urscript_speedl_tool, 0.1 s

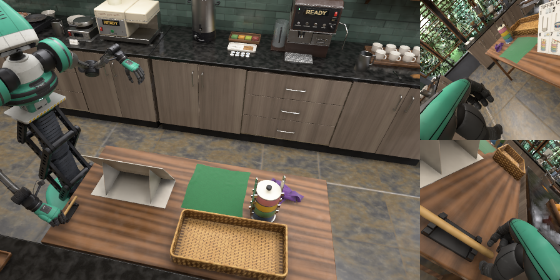R -723 1271 799, 0 100 1, 98 1 -21, 17, tips 15 24 124, 15 69 125, 7 43 74, -10 40 66, -21 39 59. L -448 966 1591, 16 98 -7, -88 18 45, 44, tips 15 -17 124, 21 -76 125, 4 -76 125, -13 -77 122, -27 -79 109. Base. Camera 2103, 1 67 74, 100 -1 0

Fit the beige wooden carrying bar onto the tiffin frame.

speedl(in_tool([-0.008, 0.006, -0.001, 0.00, 0.00, 0.00]), a=5) # right
rq_move(223) # right
set_thumb([0.001, 0.042, 0.004]) # right
set_index([0.000, -0.040, 0.000]) # right
set_middle([0.000, 0.000, 0.000]) # right
set_ring([0.000, 0.000, 0.000]) # right
set_little([0.000, 0.000, 0.000]) # right
speedl(in_tool([0.000, 0.000, 0.000, 0.00, 0.00, 0.00]), a=5) # left
rq_move(137) # left
set_thumb([0.000, 0.000, 0.000]) # left
set_index([0.000, 0.000, 0.000]) # left
set_middle([0.000, 0.000, 0.000]) # left
set_ring([0.000, 0.000, 0.000]) # left
set_little([0.000, 0.000, 0.000]) # left
set_base([0.000, 0.000, 0.00])
